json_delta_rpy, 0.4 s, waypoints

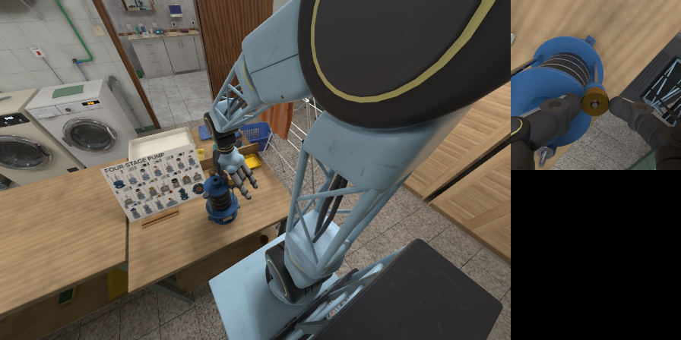R 449 17 1074, -1 0 -100, -86 -51 1, 27, tips 0 -27 176, 30 98 175, 0 24 178, -30 101 175. Base. Camera 8 163 1631, 58 -35 -73, -51 -86 0

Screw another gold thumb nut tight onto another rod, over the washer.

{"arm": {"position": {"x": 0.3, "y": -1.2, "z": 3.0}, "rotation": {"roll": 0.0, "pitch": 0.0, "yaw": 38.1}, "grip": 0.23, "thumb": {"thumb_x": 0.0, "thumb_y": -4.4, "thumb_z": -0.9}, "index": {"index_x": 0.0, "index_y": 0.4, "index_z": -0.1}, "middle": {"middle_x": 0.0, "middle_y": 4.1, "middle_z": 0.0}, "ring": {"ring_x": 0.0, "ring_y": 5.1, "ring_z": -3.2}}}
